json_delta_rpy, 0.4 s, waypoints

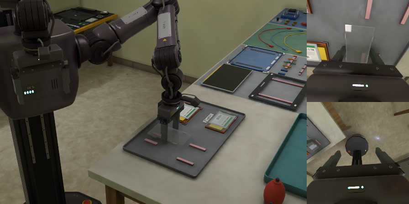R 381 -51 309, 0 0 -100, 0 -100 0, 110. L 351 374 23, 0 -1 -100, 47 -88 0, 74. Base. Camera 1278 -265 785, -74 45 -49, 52 86 1

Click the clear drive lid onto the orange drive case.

{"right": {"position": {"x": -0.1, "y": -0.2, "z": 0.0}, "rotation": {"roll": 0.1, "pitch": -0.1, "yaw": 0.0}}, "left": {"position": {"x": -17.2, "y": 21.5, "z": 24.9}, "rotation": {"roll": 0.4, "pitch": -0.9, "yaw": 14.1}, "grip": 0.58}, "base": {"forward": 0.0, "left": -0.2, "turn_left": 0.0}}
